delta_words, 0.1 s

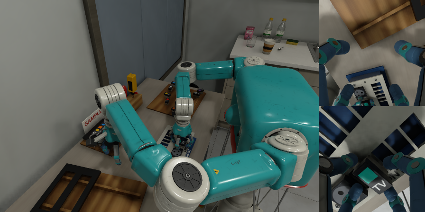R 97 685 649, -1 100 1, 91 1 -42, 50, tips 0 -32 124, 28 0 123, 0 31 123, -27 0 122. L -131 511 449, 0 100 0, -100 0 -5, 76, tips 0 45 123, 44 0 123, 0 -45 123, -44 0 123. Base. Camera 757, 0 59 81, 100 0 0

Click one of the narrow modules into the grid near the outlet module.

R up 6 close 1t500501500i503500500m500500500r496500501 L right 0 open 1t500499500i500500500m500500500r500500500 B500500500
